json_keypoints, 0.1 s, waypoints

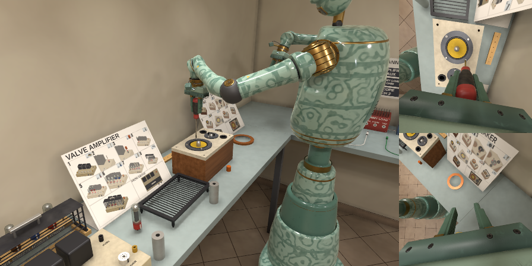R 405 -390 393, 24 38 -89, 83 -55 -1, 40. L 535 251 298, 1 0 -100, 100 -8 1, 29. Base. Camera -181 1318 735, 50 -77 -40, -84 -55 0
{"right": {"points": [376.0, -435.7, 500.5, 379.9, -374.0, 393.4, 429.5, -407.0, 392.7]}, "left": {"points": [533.3, 250.6, 418.0, 558.9, 249.2, 298.2, 510.4, 253.0, 297.7]}, "base": [0.0, 0.0, 0.000]}

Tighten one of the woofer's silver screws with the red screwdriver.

{"right": {"points": [374.8, -435.6, 500.3, 379.5, -373.9, 393.3, 428.7, -407.4, 392.7]}, "left": {"points": [534.0, 252.4, 418.2, 542.9, 258.5, 298.3, 526.8, 245.9, 298.2]}, "base": [0.0, 0.3, 0.000]}
